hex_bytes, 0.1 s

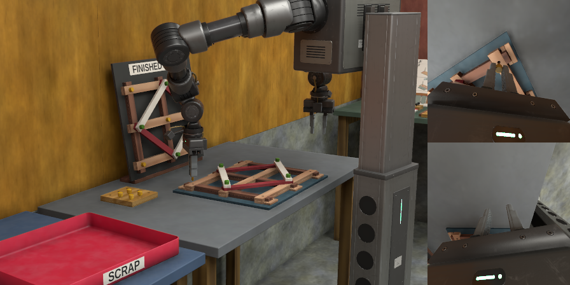R 401 500 2540, 0 100 0, 95 0 -32, 33. L -69 566 2163, 0 100 0, -24 0 97, 14. Base. Camera 1432, 0 21 98, 100 0 0

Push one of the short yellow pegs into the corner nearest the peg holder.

800800800800800800B268027FF827800800800FFF800800800
